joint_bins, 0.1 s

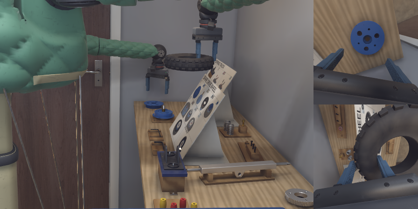R joints 95 35 -102 110 90 -80 5, 714 -58 355, 1 -1 -100, -94 34 -1, 56. L joints 49 45 -51 66 62 -84 36, 890 533 88, 0 0 -100, -40 92 0, 110. Torso joints 921. Base. Camera -413 -1347 591, 55 80 -25, 83 -56 3

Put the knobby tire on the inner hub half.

127 120 128 120 129 130 132 106 128 128 128 128 128 128 128 255 129 128 128 128
